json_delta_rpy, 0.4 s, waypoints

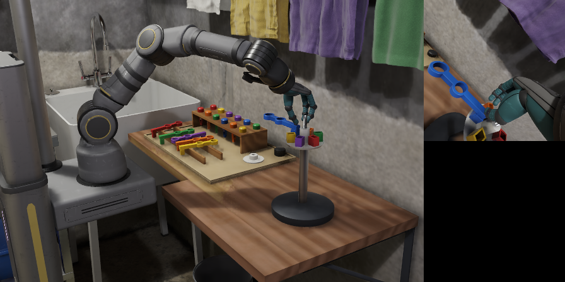R 465 -348 242, 13 0 -99, 99 0 13, 15, tips 12 27 103, 17 55 106, 3 55 105. Base. Camera -320 -1281 632, 46 82 -34, 86 -51 -3

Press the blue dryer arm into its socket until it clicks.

{"arm": {"position": {"x": 4.0, "y": -0.5, "z": 9.8}, "rotation": {"roll": 0.3, "pitch": -0.1, "yaw": 0.2}, "grip": 0.32, "thumb": {"thumb_x": 1.6, "thumb_y": -10.4, "thumb_z": 3.4}, "index": {"index_x": 0.0, "index_y": 0.3, "index_z": 0.0}, "middle": {"middle_x": 0.0, "middle_y": -0.7, "middle_z": 0.0}}, "base": {"forward": 0.7, "left": 0.8, "turn_left": 0.0}}
